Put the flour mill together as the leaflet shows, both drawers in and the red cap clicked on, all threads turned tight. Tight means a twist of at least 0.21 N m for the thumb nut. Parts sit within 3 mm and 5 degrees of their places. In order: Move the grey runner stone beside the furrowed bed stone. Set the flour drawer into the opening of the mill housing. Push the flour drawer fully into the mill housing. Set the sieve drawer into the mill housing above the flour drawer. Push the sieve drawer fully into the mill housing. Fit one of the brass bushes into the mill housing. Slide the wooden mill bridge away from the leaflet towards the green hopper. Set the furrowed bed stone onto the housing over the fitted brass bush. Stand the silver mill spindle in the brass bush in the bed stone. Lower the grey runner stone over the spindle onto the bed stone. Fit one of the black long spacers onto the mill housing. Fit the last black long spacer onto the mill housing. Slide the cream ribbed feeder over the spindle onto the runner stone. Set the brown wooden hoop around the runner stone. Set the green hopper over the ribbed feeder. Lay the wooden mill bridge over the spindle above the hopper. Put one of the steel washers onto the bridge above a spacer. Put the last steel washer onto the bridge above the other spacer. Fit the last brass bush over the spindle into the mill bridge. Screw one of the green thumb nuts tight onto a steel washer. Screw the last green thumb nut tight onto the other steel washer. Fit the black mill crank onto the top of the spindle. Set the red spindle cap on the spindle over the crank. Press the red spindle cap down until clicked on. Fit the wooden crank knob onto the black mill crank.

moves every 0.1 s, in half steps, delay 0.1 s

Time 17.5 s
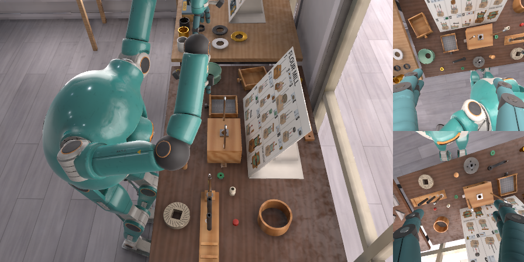C552 R493709441500600499527501596126t500425646i512574647m488574647e474683377 L494686512500600500474501403126t500575645i512426647m488426647e448660560

R471484434500512500500e457460428 L476544461502514504500t500495500i500505500m500505500
R461490414502520499500e436454405 L473568455501522506500t500496500i500504500m500504500
R457498405501528502500e421456397 L472586458502530508500t500496500i500504500m500504500
R456500404501532502500e410460402 L473590460505536509500t500495502i500504501m500504501
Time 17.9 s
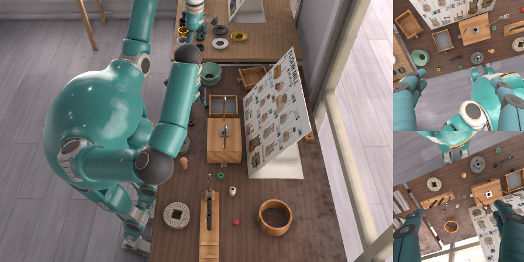C552 R486707425500600499537501593126t500425646i512574647m488574647e465675362 L489698503497600502462501407119t500569646i512433647m488433647e449661560

R457504401501536502500e413480407 L476594461505540509500t500499500i500501500m500501500
R457508401501536502500e421504415 L476594461505542509500t500496501i500504501m500504501
R457508401498536501500e422514421 L477594463505542509500t500489502i500510502m500510502e537498472
R457510401498536501500e418520427 L477594463506542508500t500499500i500501500m500501500e551502468
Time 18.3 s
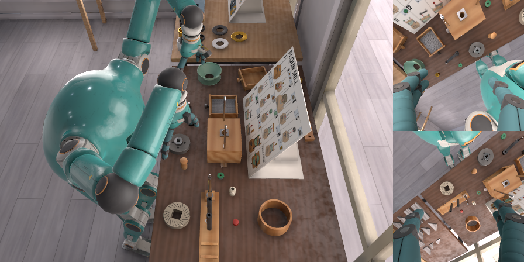C552 R476708404500600500560500580126t500425646i512574647m488574647e446671342 L483719494492599509435502424111t500564647i512436648m488436648e453659556

R455510402501536502500e412524432 L477592464506542508500t500504499i500496499m500496499e558502459
R457512401501538502500e408526439 L477592464506542508500t500507498i500494498m500494498e565508451
R457512401498538501500 L477594463508542507500e571512441
R458512409498534501500 L476590465507540505500e572520434
